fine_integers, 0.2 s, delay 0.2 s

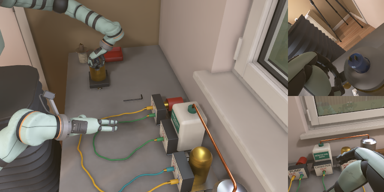R 383 -240 245, 36 70 -62, 89 -45 2, 81, tips 13 -10 103, 18 89 104, 3 90 105. L 390 267 111, 0 0 -100, 97 22 0, 0, tips 14 -30 90, 16 -47 92, 6 -37 53. Base. Camera 403 -759 751, 16 76 -63, 98 -21 1
38295,-24012,24514,-21046,-13141,-10419,8060,1260,-1034,10330,1784,8897,10428,338,8961,10529,38972,26709,11148,19563,24553,-34,0,1351,-3035,9032,1626,-4698,9181,566,-3737,5327,0,0,0

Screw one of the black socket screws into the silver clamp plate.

38240,-24034,24520,-21041,-13148,-10426,8060,1258,-1031,10331,1784,8896,10429,337,8961,10529,39074,26434,11189,20047,24253,36,369,1338,-2697,9034,1632,-5034,9202,567,-3739,5318,-18,-23,-3
